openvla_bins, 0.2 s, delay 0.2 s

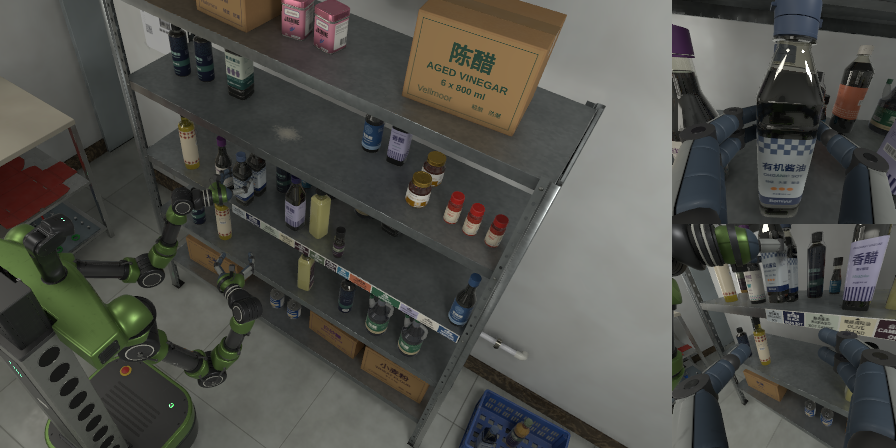R -345 116 1835, 3 -68 73, 100 8 4, 75, tips 0 -47 146, 12 45 147, -12 45 146. L -346 -175 1930, 57 -58 58, 82 47 -33, 51, tips 0 37 145, 12 -32 145, -12 -31 145. Base. Camera 2442, 8 -67 -74

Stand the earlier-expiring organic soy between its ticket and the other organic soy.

128 128 128 128 128 128 152 128 128 128 128 128 128 128 128 128 129 130 133 128 128 128 73 128 128 128 128 128 128 128 128 128 128 128 128
